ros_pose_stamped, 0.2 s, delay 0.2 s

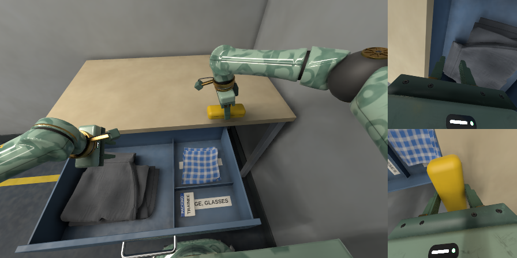R 584 -174 865, 0 -20 -98, 100 0 0, 56. L 459 247 844, 42 -6 -91, -91 0 -42, 35. Base. Head -6 52. Camera 178 -7 1281, 62 -6 -79, -10 -100 0
right_pose: {position: {x: 0.5839, y: -0.1738, z: 0.8651}, orientation: {x: 0.705, y: 0.702, z: -0.071, w: 0.072}}
right_gripper: {position: 0.0557}
left_pose: {position: {x: 0.4594, y: 0.2474, z: 0.8439}, orientation: {x: -0.685, y: 0.695, z: -0.172, w: 0.132}}
left_gripper: {position: 0.0348}
base: {forward: 0.0000, left: 0.0000, turn_left: 0.000}
head: {pan: -0.100, tilt: 0.902}

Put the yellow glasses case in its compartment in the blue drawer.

right_pose: {position: {x: 0.5240, y: -0.1356, z: 0.8526}, orientation: {x: 0.705, y: 0.702, z: -0.072, w: 0.069}}
right_gripper: {position: 0.0498}
